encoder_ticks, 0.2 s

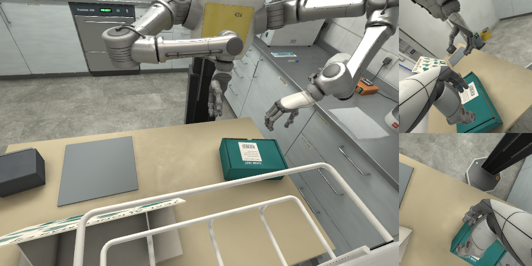R joints 76 44 -61 119 -108 98 90, 521 -87 203, 81 -5 -58, -58 4 -82, 56, tips 13 15 134, 25 87 135, 6 87 135, -11 88 132. L joints 109 65 -131 106 -15 28 88, 568 151 185, 7 -1 -100, -2 100 -1, 57, tips 13 -14 134, 25 -88 136, 6 -87 135, -11 -88 131. Torso joints 806. Base. Camera 1089 -269 686, -68 16 -72, 11 99 12
2912,2548,1351,3404,814,3167,3073,56,13,15,134,25,87,135,6,87,135,-11,88,132,3283,2785,556,3251,1879,2366,3050,57,13,-14,134,25,-88,136,6,-87,135,-11,-88,131,806,0,0,2048

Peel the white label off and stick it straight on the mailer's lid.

2911,2547,1350,3405,813,3168,3074,56,12,14,134,25,87,135,6,87,135,-11,88,132,3268,2869,595,3235,1794,2455,3090,57,12,-15,134,25,-88,136,6,-87,136,-11,-88,132,806,0,0,2048
